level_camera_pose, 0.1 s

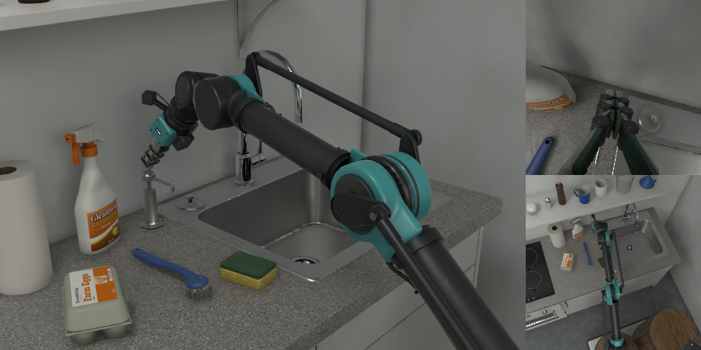R -261 498 1342, -52 73 44, 64 0 77, 0. Camera 1561, -1 37 93, 100 2 0
R435625586448573544564500577000

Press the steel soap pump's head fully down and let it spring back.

R435626585
